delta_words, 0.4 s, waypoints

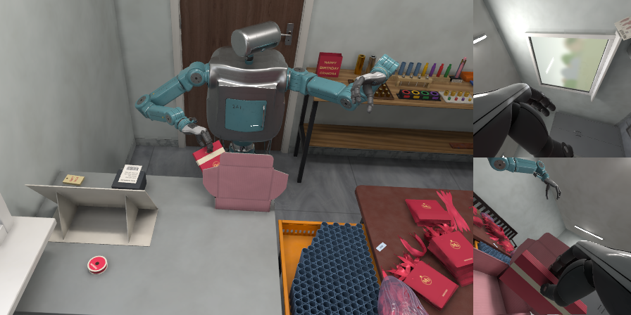R -69 1060 1305, 46 72 -51, 53 -69 -49, 7, tips 15 36 123, 20 58 125, 4 58 125. L 453 684 1112, -14 54 -83, 77 59 25, 65, tips 15 -7 124, 21 -87 126, 4 -87 126. Base. Camera 2041, 3 64 77, 100 -5 0

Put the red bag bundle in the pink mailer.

R right 82 down 1 near 37 tipaway 4 ccw 29 tipleft 1 close 7t502519493i499484493m501493497 L right 0 tipaway 0 close 1t500500500i500500500m500500500 B500500500
